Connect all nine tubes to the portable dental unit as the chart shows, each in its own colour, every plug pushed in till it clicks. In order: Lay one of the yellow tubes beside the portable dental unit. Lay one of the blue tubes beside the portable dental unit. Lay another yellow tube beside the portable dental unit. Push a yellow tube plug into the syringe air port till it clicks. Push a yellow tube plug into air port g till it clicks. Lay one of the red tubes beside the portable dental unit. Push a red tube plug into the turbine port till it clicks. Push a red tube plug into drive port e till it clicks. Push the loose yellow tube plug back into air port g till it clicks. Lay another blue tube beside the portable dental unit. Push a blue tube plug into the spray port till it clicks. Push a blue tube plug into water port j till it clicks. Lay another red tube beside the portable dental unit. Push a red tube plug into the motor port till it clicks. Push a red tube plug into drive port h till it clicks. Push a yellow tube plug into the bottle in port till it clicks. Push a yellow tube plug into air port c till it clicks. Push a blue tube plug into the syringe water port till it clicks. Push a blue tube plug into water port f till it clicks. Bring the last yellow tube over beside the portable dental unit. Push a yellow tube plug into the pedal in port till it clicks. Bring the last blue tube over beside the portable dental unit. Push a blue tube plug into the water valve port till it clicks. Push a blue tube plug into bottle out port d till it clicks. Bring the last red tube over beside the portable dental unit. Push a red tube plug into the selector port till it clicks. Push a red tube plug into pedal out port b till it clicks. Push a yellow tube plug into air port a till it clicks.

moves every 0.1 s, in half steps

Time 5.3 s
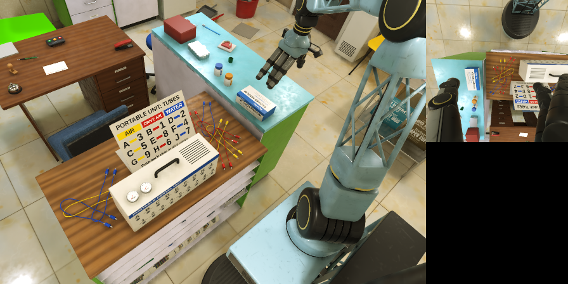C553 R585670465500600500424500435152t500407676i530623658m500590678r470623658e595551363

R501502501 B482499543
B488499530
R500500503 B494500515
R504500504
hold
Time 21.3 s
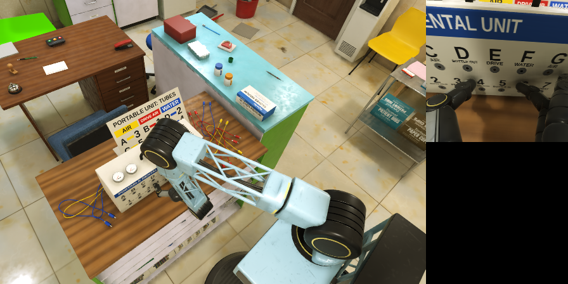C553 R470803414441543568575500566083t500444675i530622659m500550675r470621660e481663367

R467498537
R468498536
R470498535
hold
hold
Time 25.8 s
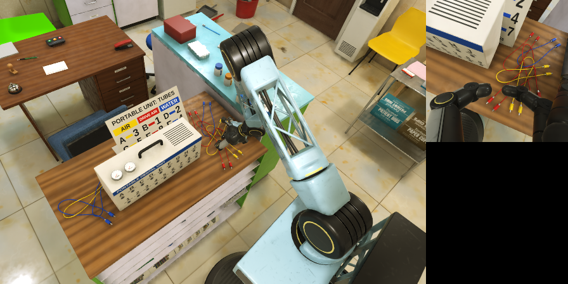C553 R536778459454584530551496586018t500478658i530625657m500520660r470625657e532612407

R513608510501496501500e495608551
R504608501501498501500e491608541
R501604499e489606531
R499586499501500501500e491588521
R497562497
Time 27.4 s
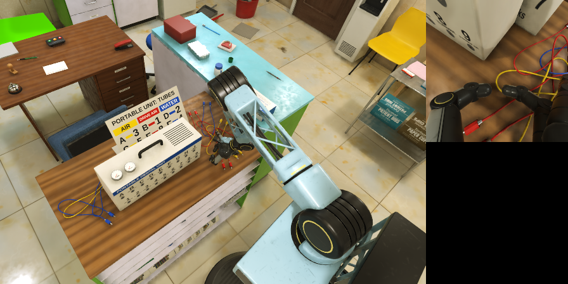C553 R528818466449582524528490595018t500478658i530625657m500520660r470625657e527656419

R487534510504490499500
R496530504
R500518500
Rt500502502m500496500
Rt500502502m500495500
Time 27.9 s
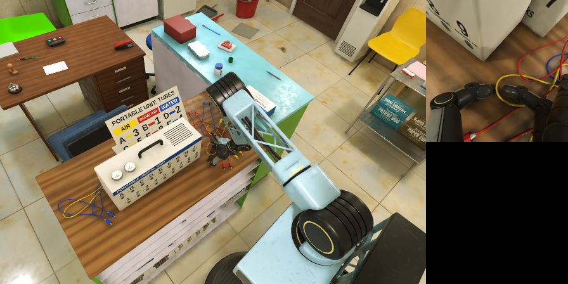C553 R526823467448582523524488596016t500480655i530625657m500519660r470626656e527661419

Rm500495500
Rt500502503m500495500
Rm500495500
Rm500495500
Rt500502503m500495500
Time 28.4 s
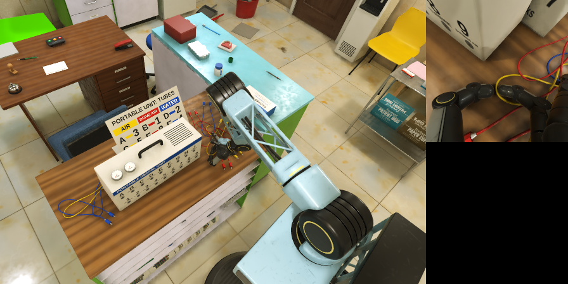C553 R526823466448582523524488596006t500482655i530625657m500511660r470626656e526661419

Rm500495500
Rt500502502m500494499
Rt500502502m500494499
Rt500503502m500494499
Rm500499499
Rt500500502
Rt500503499i500497502m500490494r500498502
Rt500508496i500494505m500481488r500494505
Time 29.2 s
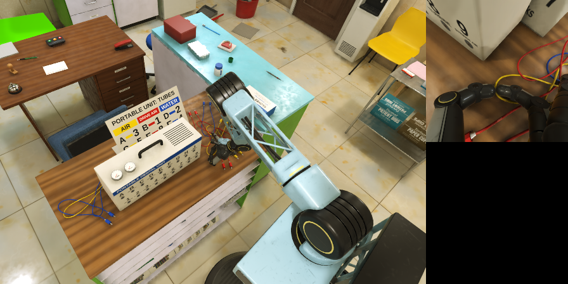C553 R526823467448582523524488596000t500485656i530624658m500508660r470625656e526661419

Rt500512494i500493506m500475483r500490508
Ri500492506r500491507
Ri500492506
Rt500512494i500492506
Ri500492505r500492506
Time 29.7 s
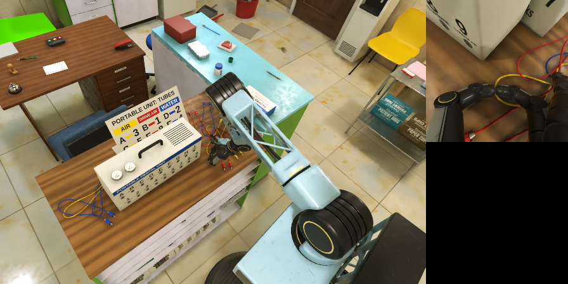C553 R526823467449582524524487596000t500486655i530613667m500505659r470622659e526661419

Ri500492505
Ri500492505
Ri500492505
R500504500i500492504
R500488500499498499500i500495502
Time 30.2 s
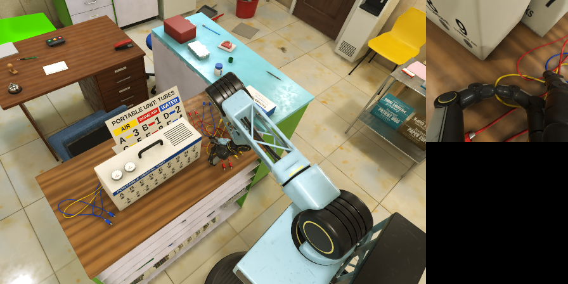C553 R526823467449583524524486596000t500486655i530600674m500505660r470621659e526661419

R500472503501498496500t500513494i500497501m500477484r500492506
R502460507504498496500i500497501m500477483r500492506e488466489
R507452513503496494500t500511495i500496502m500481487r500492505e490458487
R513446524504496493500t500508497i500494503m500485491r500492505e494452489
R516442529505496491500t500507497i500496502m500486491r500492505e491450486
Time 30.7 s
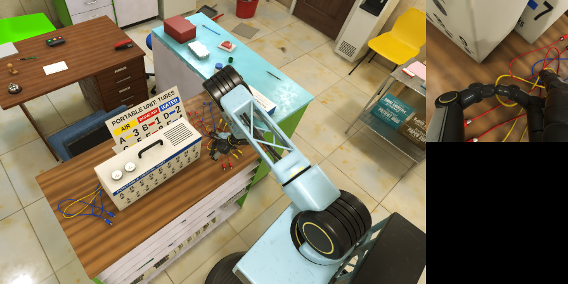C553 R528812470453584526520482596000t500486657i530594677m500505661r470609668e523651416

R516442529505496491500t500506497i500499500m500487491r500492505
R513440529507496490500t500507497i500501499m500487491r500492504
R515440528505496489500i500502499r500492504
R515440525505494489500r500493504
R512440525507494490500e494452480
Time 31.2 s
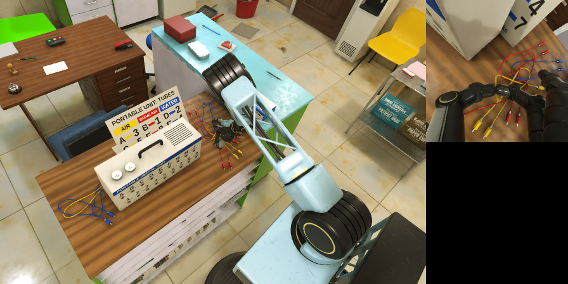C553 R532795478460587529514475596000t500486657i530594677m500505662r470598675e522637412

R510438524508494491500r500497502e490456476
R509436520508494491500e492454476
R509436520508494491500e492454476
R506436520508494491500e494454475
R506436517508492491500e495454473
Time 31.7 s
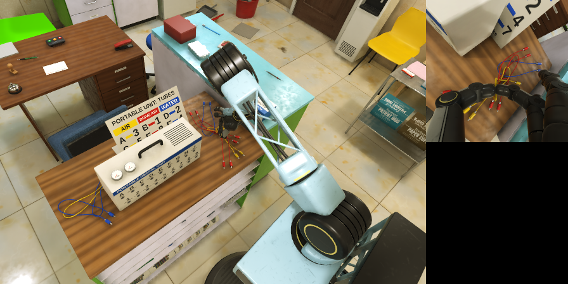C553 R535778484465587533506466594000t500486657i530594677m500505662r470595676e520624405

R505434515508492491500e494454472
R503432514508492491500e495454470
R502434513508492491500e497454469
R504434513508492491500e497456469
R503434514508492491500t500508496i500501500m500484490
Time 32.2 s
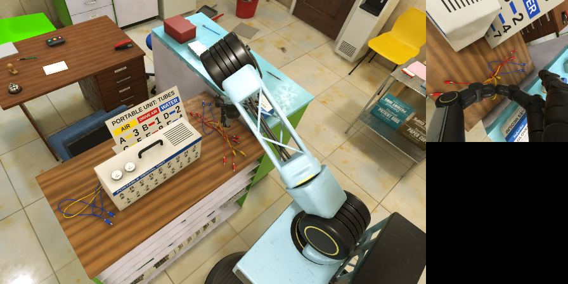C553 R536760487469587538496459591000t500486657i530594677m500505662r470595676e519612397

R504434513508492491500t500510495m500482488
R502434513508492491500t500511494m500480486
R503434514508492491500t500513492m500477483
R503434514508492491500t500514491m500475481e498464468
R504440513508494491500t500515491m500475480e495468468
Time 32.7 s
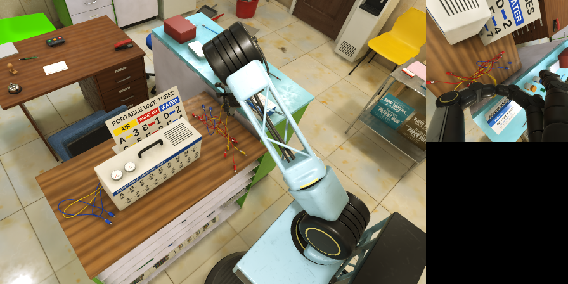C553 R537742491473586543485452587000t500486657i530595676m500505662r470595676e520600389

R502448510505494491500
R502464507504496493500
R500482503
R500494500
hold
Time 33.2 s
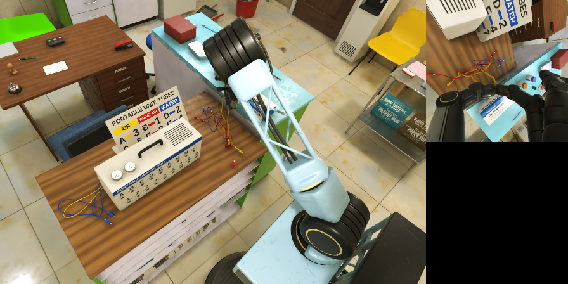C553 R538733493475586545480450584000t500486657i530595676m500505662r470595676e520595385

R501500501
hold
hold
hold
hold
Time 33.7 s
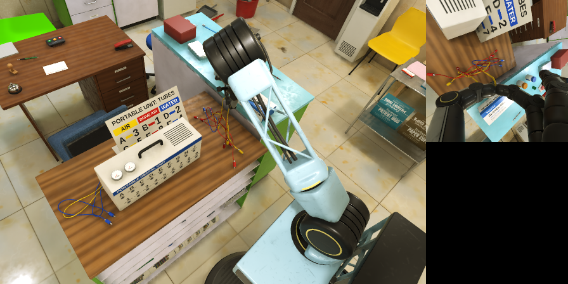C553 R538734493475586545481450584000t500486657i530595676m500505662r470595676e521595385

hold
hold
hold
hold
hold
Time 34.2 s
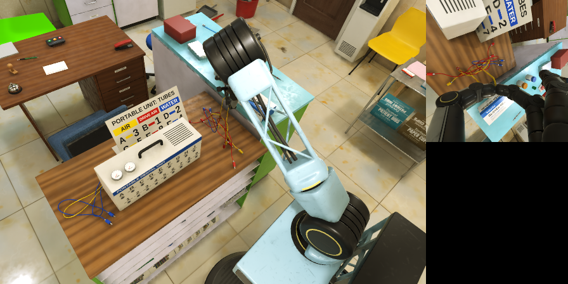C553 R538734493475586545481450584000t500486657i530595676m500505662r470595676e520595385

hold
hold
hold
hold
hold
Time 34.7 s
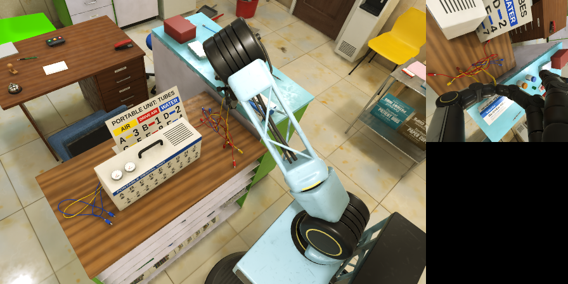C553 R538734493475586545481450584000t500486657i530595676m500505662r470595676e520595385

hold
hold
hold
hold
hold
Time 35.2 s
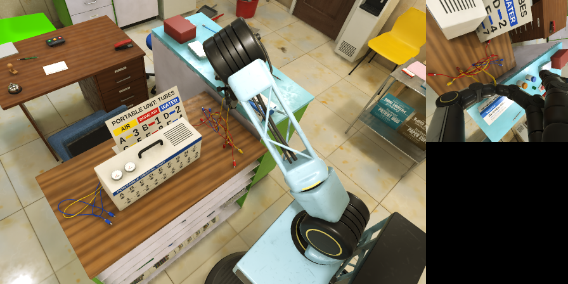C553 R538734493475586545481450584000t500486657i530595676m500505662r470595676e520595385

hold
hold
hold
hold
hold
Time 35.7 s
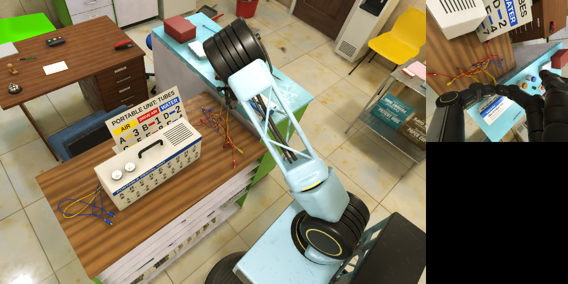C553 R538734493475586545481450584000t500486657i530595676m500505662r470595676e520595385

hold
hold
hold
hold
hold
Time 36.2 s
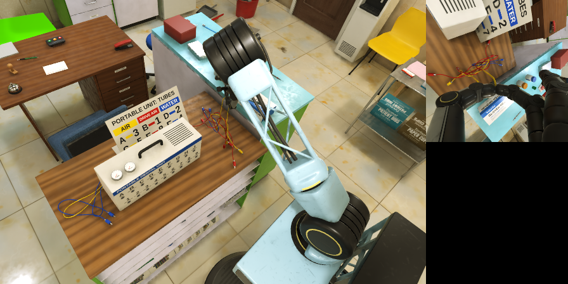C553 R538734493475586545481450584000t500486657i530595676m500505662r470595676e520595385

hold
hold
hold
hold
hold
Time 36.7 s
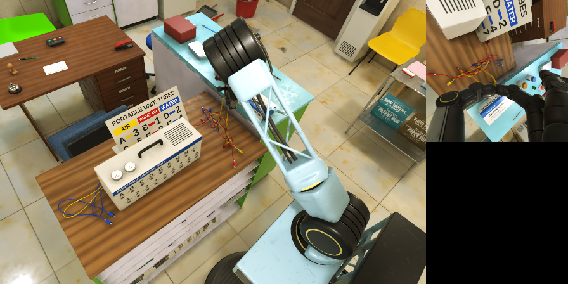C553 R538734493475586545481450584000t500486657i530595676m500505662r470595676e520595385

hold
hold
hold
R481524488
R468536478
R489476500
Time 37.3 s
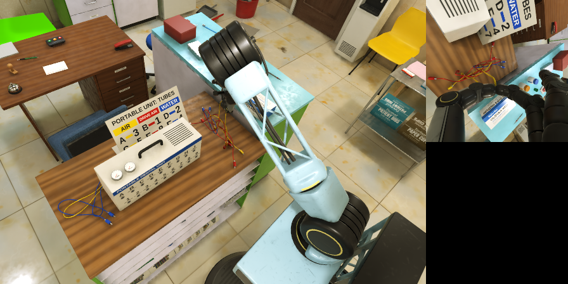C553 R534738490475586545480451585000t500486657i530595677m500505662r470595677e518597384

R522414529e531456485
R546472542
R540556539
R502516518
R467430488
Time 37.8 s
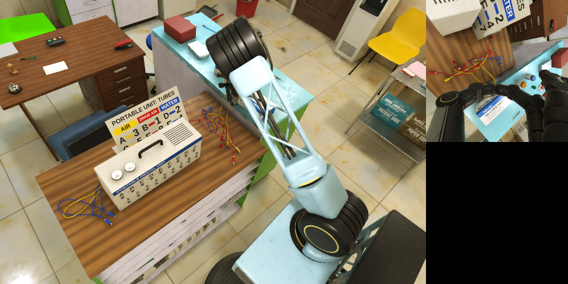C553 R539731499475586544480451585000t500486657i530595677m500505662r470594677e523597388

R458466460e484476459
R463550467e467530496
R487520510e494508503
R523438539e527468495
R549468536
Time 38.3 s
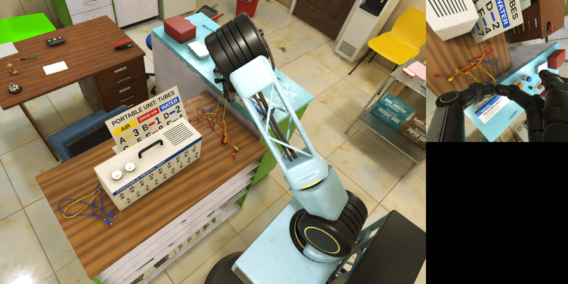C553 R537725499475586545481450584000t500487657i530595677m500505662r470595677e522592383

R542548532
R499516518
R466436492
R460466461
R465552461e467530499
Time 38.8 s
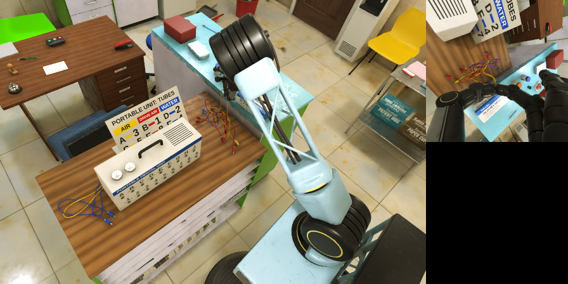C553 R534726496475586545481450584000t500487658i530595677m500505662r470595677e523592384

R487544507
R518482539
R530456521
R516476498
R497498500
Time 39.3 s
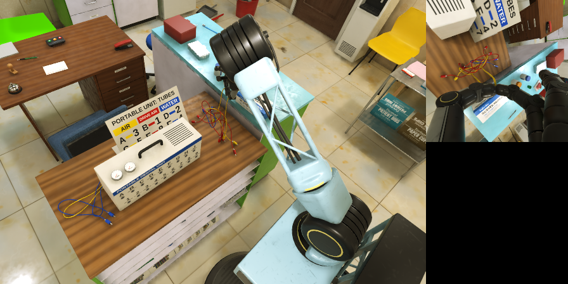C553 R536726500475586545481450584000t500487658i530595677m500505662r470594677e523594385

hold
hold
hold
hold
hold
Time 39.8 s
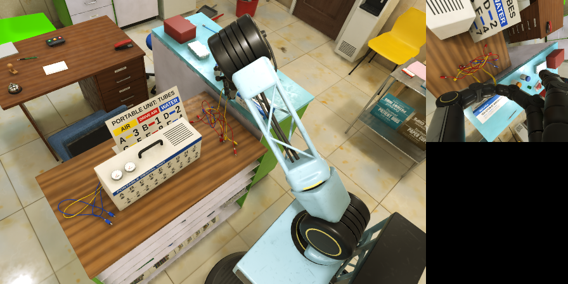C553 R536726501475586545481450584000t500487658i530595677m500505662r470594677e523594385

R499500501
R500500500
hold
R499500501
hold
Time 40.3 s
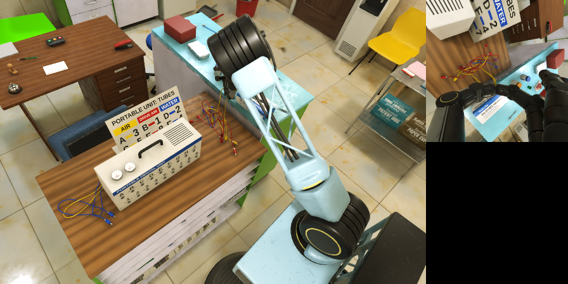C553 R535726501475586545481450584000t500487658i530595677m500505662r470594677e523594386

hold
hold
hold
hold
hold
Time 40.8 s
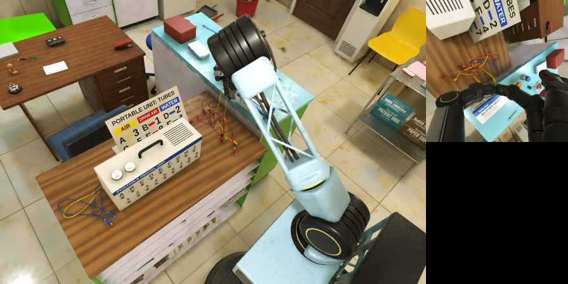C553 R535726501475586545481450584000t500487658i530595677m500505662r470594677e523594386

hold
hold
hold
hold
hold
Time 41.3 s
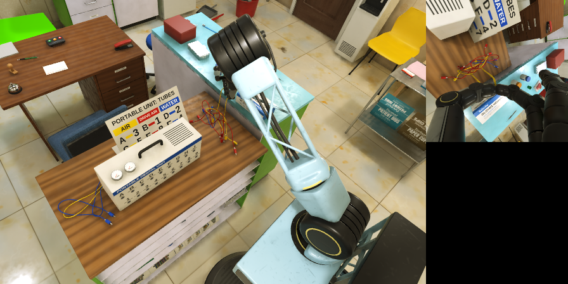C553 R535726501475586545481450584000t500487658i530595677m500505662r470594677e523594386

hold
hold
hold
hold
hold
hold
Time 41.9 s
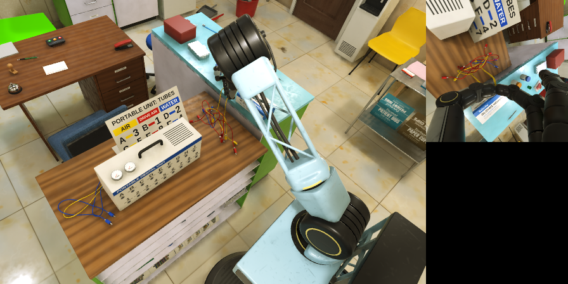C553 R535726501475586545481450584000t500487658i530595677m500505662r470594677e523594386

R503520494
R505542489500502500500
R505556486499504501500
R505558486t500514492i500499500m500476482r500499500
R507558484497502500500t500511493m500480485e486536517
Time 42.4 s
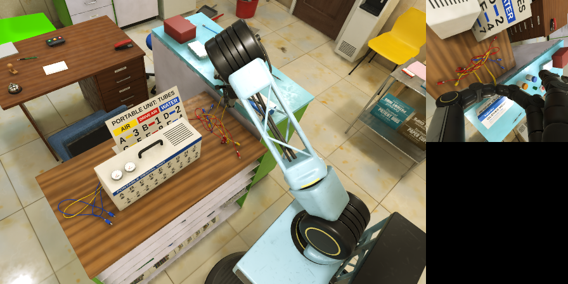C553 R537739498476586545482451585000t500487658i530594677m500505662r470594677e522599389

R505558483497504500500t500513492m500478483
R504558484t500514491m500475481r500501500
R505560483499502501500t500515491m500474480
R508558480499504501500
R507558476497504500500t500514492m500477482r500499500e479540510
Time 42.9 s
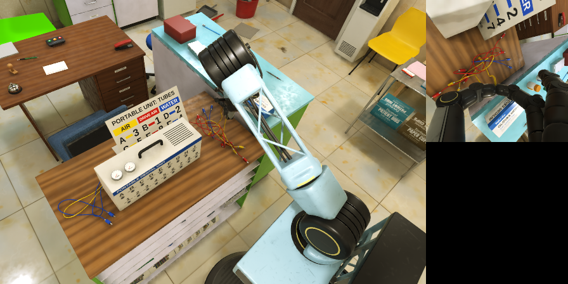C553 R538755493477587544486453587000t500487658i530594677m500505662r470595677e518609394

R502558469t500515491m500475480
R502560463500502500500t500512493i500499500m500479484r500499500
R504560462499504501500t500509495i500497501m500484489r500497501
R504558462497504500500t500507496i500498501m500486491r500498501e476542502
R502558460497504500500i500501500r500500501e472546498
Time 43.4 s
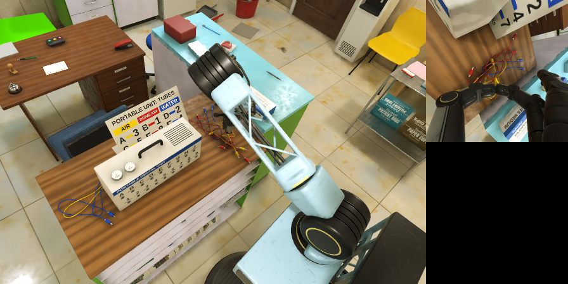C553 R539772483478588543488454588000t500486658i530592677m500505662r470592677e512620395

R501558459497504500500r500502499e474546498
R502556460499504501500e474548498
R502556460499504501500
R503556459497504500500i500501499
R502554460496502501500r500501500
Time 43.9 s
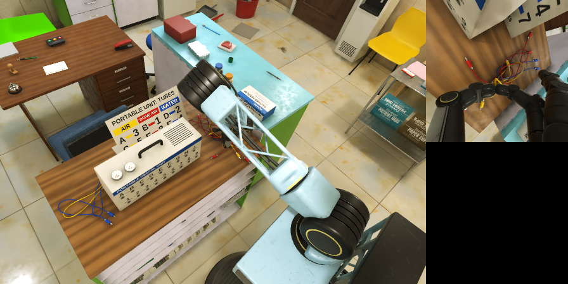C553 R540787472479589541492456590000t500486658i530594677m500505662r470594676e505633395

R501552462494502500500e487540502
R502550463494504500500e489536500
R501548462493504502500e492536503
R502548460493502502500
R501548462493502502500
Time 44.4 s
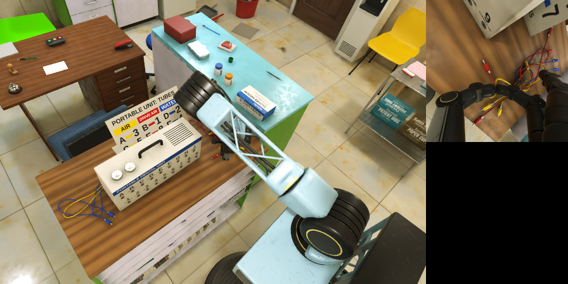C553 R540801462479591537495462592000t500486658i530594676m500505662r470594677e503643396

R501548462493502502500
R501548462493502502500
R502546463492504500500e499534504
R502542469493504502500e499534504
R499534472493502502500e497524503
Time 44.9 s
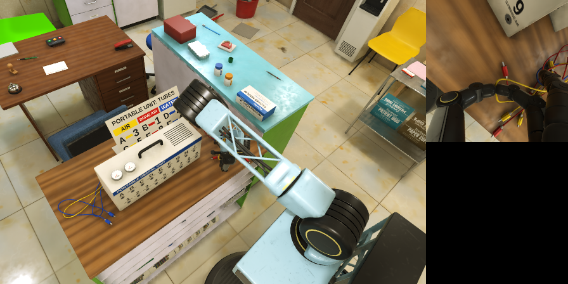C553 R540814452479593531498468595000t500486658i530594676m500505662r470594677e502652397

R501520482e501516504
R501508493
hold
hold
hold
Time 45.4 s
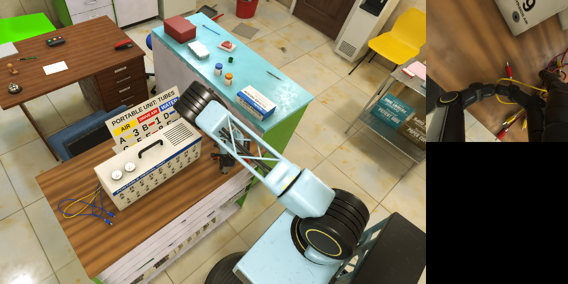C553 R540816450479593530498469595000t500486658i530594676m500505662r470594677e502654397

hold
hold
R501498499
hold
hold
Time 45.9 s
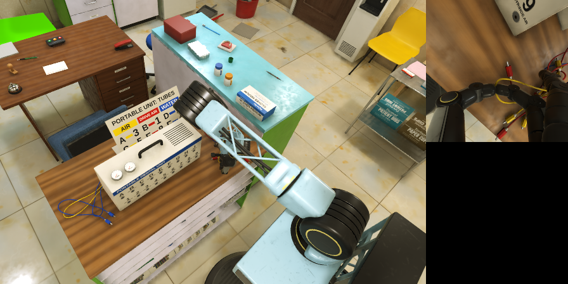C553 R540815450479593530498469595000t500486658i530594676m500505662r470594677e502654397

hold
hold
hold
hold
hold
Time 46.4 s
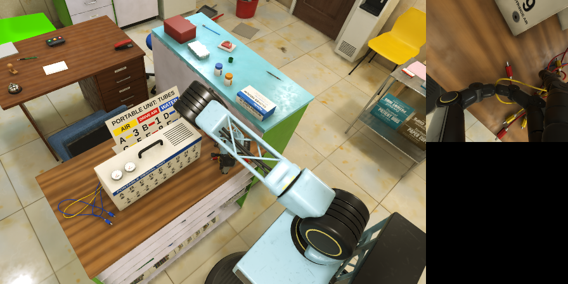C553 R540815450479593530498469595000t500486658i530594676m500505662r470594677e502654397

hold
hold
hold
hold
hold
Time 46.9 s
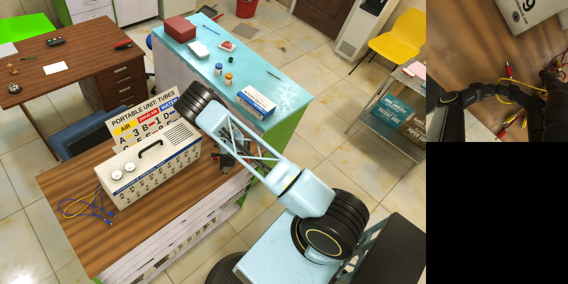C553 R540815450479593530498469595000t500486658i530594676m500505662r470594677e502654397

hold
hold
Rt500505497i500505498m500490492r500505498
Rt500497499i500515492m500503496r500517491
Rt500490500i500525485m500515497r500522486
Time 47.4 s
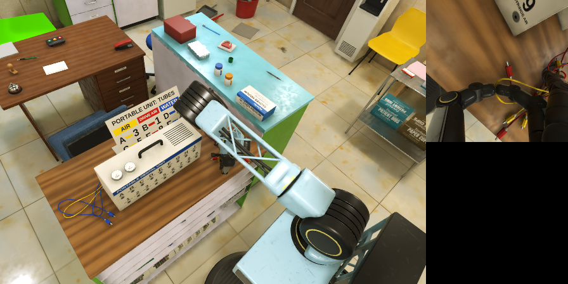C553 R540815450479593530498469595000t500485657i530603672m500508661r470605672e502654397

Rt500488501i500520487m500517499r500518488
Rt500490501i500514490m500516501r500515489
Rt500495500i500509493m500508501r500510492
Rm500502500r500506495
hold
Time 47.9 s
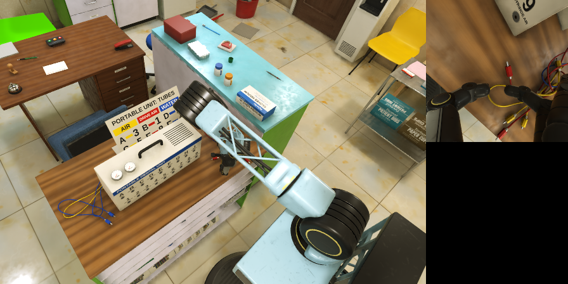C553 R540815450479593530498469595026t500474658i530625657m500524660r470622659e502654397

Rr500503497
Rt500502501m500499500r500502498
R501486501t500502500
R501464501t500505498i500498502m500493497r500501499
R504446496t500502500i500499500m500498500r500503497
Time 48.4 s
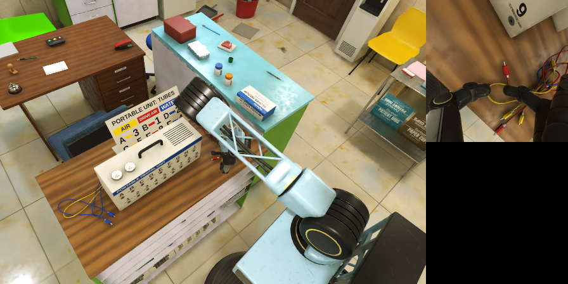C553 R540810450479593530498469595020t500477657i530624657m500520659r470621660e502650397

R507438490t500503499i500499501m500495498r500502498e500444486
R510426487t500498501i500501499m500501501r500504497
R512414484t500499501i500504496r500505496
R512402487i500503497r500504496e518400478
R510398493i500503497e525394474
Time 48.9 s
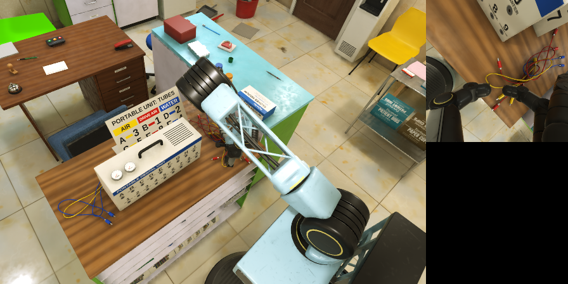C553 R543787447479593530498469595020t500477658i530622659m500520660r470623658e505629392

R501428496497500500500t500501500e524420481
R500470500i500504496r500504496
Rr500503497
hold
hold
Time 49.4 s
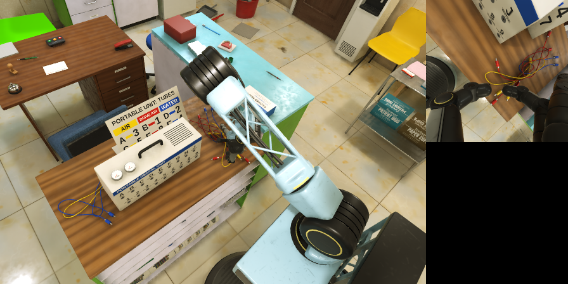C553 R544780447479593529498470595019t500478658i530622659m500520660r470621661e508619390

hold
R496454499499500499500r500503497
R490410496e532400461
R474398486499498499500e530390443
R453412477500496497500r500503497e524402434
